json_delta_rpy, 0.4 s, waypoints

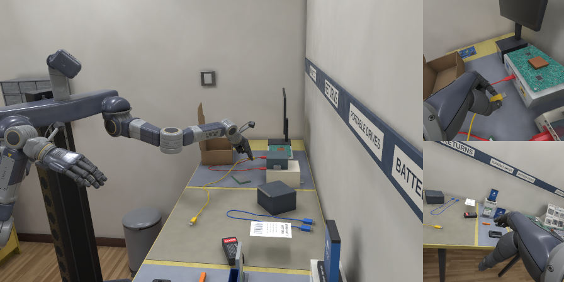R 465 -163 261, 24 38 -89, 94 13 31, 96, tips 15 -12 123, 21 106 124, 4 106 125, -13 107 122, -28 104 102. L 454 689 70, 34 22 -91, 55 -83 0, 4, tips 18 -32 125, 17 -56 126, 6 -46 62, -10 -43 56, -22 -42 51. Base. Camera 1359 -616 656, -63 71 -30, 76 65 -6

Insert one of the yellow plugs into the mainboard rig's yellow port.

{"right": {"position": {"x": 0.0, "y": -0.1, "z": 0.0}}, "left": {"position": {"x": 19.3, "y": 11.7, "z": -8.5}, "rotation": {"roll": -0.1, "pitch": 0.2, "yaw": -2.8}, "grip": 0.00, "thumb": {"thumb_x": 0.6, "thumb_y": -19.4, "thumb_z": -6.9}, "index": {"index_x": 3.0, "index_y": 19.7, "index_z": -8.1}, "middle": {"middle_x": 0.0, "middle_y": 0.0, "middle_z": -0.2}, "ring": {"ring_x": -0.1, "ring_y": -0.3, "ring_z": -0.1}, "little": {"little_x": 0.4, "little_y": 0.0, "little_z": -0.1}}}
